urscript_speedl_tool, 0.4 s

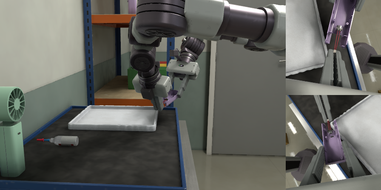R 103 207 1028, -39 74 -55, -86 -7 51, 40. L 55 240 946, 24 83 51, 86 7 -51, 4. Camera 308, 0 20 98, 100 0 0

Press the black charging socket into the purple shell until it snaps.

speedl(in_tool([0.000, 0.000, 0.000, 0.00, 0.00, 0.00]), a=5) # right
rq_move(251) # right
speedl(in_tool([-0.006, -0.007, -0.011, -0.06, -0.19, 0.09]), a=5) # left
rq_move(255) # left
